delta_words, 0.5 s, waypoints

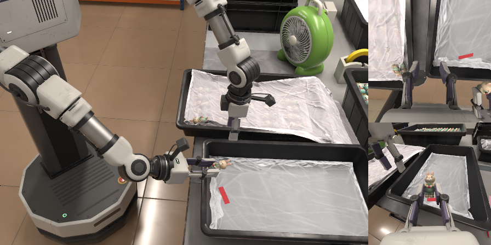R 71 751 576, 90 35 26, 28 0 -96, 24. L 147 760 729, -3 100 0, -1 0 -100, 48. Camera 890, 0 71 71, 100 0 0

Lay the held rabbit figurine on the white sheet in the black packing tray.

R left 1 close 10 L left 15 up 64 near 76 tipaway 1 ccw 11 tipright 11
